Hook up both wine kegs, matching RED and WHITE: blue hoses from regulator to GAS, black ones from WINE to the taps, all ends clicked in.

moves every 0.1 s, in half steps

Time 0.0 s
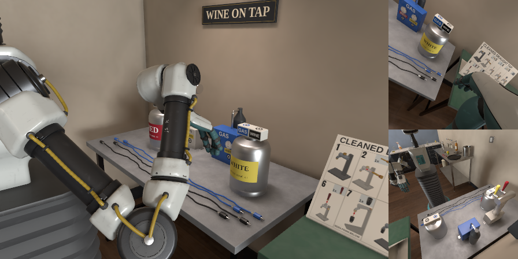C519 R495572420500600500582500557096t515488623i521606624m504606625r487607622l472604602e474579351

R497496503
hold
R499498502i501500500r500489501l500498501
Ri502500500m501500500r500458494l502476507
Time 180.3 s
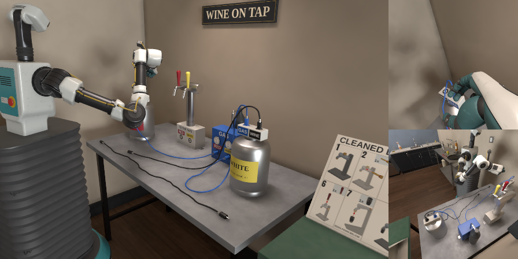C519 R424551638431564534539492592031t515524624i524570626m506570625r490540566l479539559e431582545

hold
hold
hold
hold
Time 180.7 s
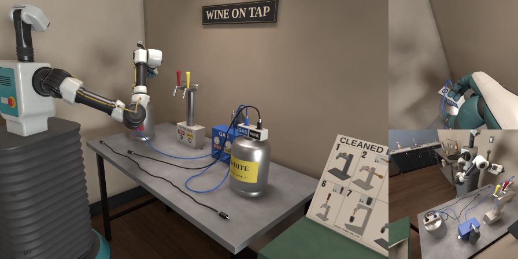C519 R424551637431564534539492592031t515524624i524570626m506570625r490540566l479539559e431582546

hold
hold
hold
hold
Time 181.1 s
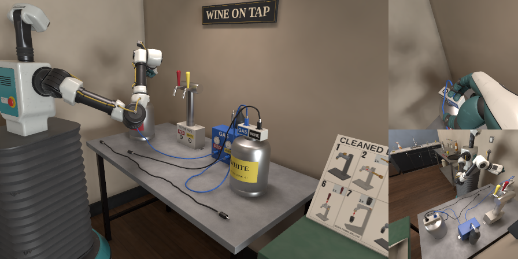C519 R424551638431564534539492592031t515524624i524570626m506570625r490540566l479539559e431582546

hold
R482524490495492493500
R467552477488484487500
R458578467483478483500
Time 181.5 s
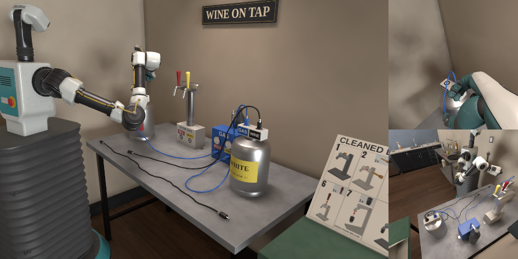C519 R420559634433570526531495595031t515524624i524570626m506570625r490540566l479539559e430583543

R456592460480474483500
R460604458477476483500
R468606457477478483500
R478610455478482486500
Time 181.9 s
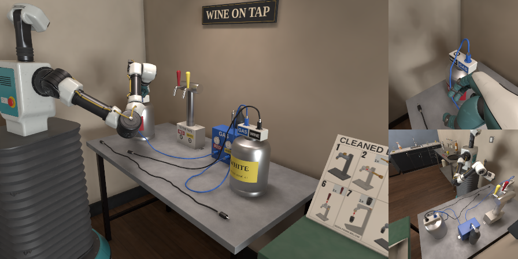C519 R413582624440580503515508599031t515524624i524570626m506570625r490540566l479539559e427588535

R486610454478486489500
R495614454478490492500
R500612453480494493500
R505610454482498493500
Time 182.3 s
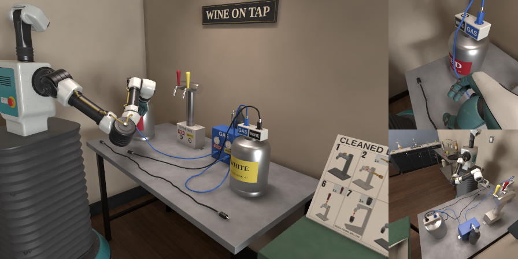C519 R413606614444582487510522597031t515524624i524570626m506570625r490540566l479539559e423593526

R508612454485500490500
R509612455489502482500
R509608455492504475500
R507594461503510463500
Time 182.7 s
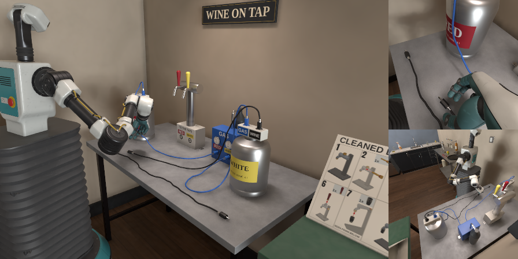C519 R416630604456588482516527595031t515524624i524570626m506570625r490540566l479539559e415598515

R503572471512514455500
R500542482519518456500
R495514490522524461500
R494496498522526471500
